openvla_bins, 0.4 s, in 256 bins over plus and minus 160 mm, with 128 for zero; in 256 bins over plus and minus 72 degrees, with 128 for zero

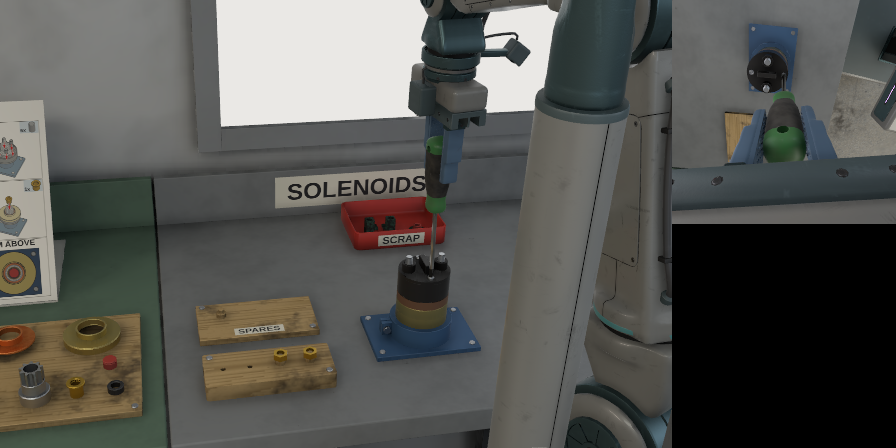R 132 -72 1111, -3 88 47, 38 44 -81, 31. Base. Camera 730, 3 -88 -47

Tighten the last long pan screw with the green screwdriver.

127 128 128 126 202 168 51 128 128 128
